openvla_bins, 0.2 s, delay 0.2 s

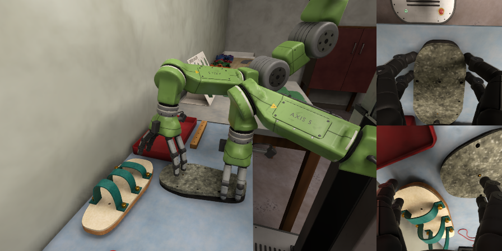R -84 103 622, -16 92 36, 81 33 -48, 126, tips 18 -74 147, 18 73 147, -18 74 147, -18 -74 147. L 126 163 572, -2 88 47, -28 45 -85, 70, tips 19 45 146, 18 -41 147, -18 -50 148, -18 52 147. Base. Camera 1224, 2 -88 -47

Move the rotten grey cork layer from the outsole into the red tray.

128 128 128 128 128 128 255 128 128 128 128 128 128 128 128 128 128 128 128 128 126 127 127 129 127 111 128 128 128 128 128 127 128 128 127 129 128 127 128 128 128
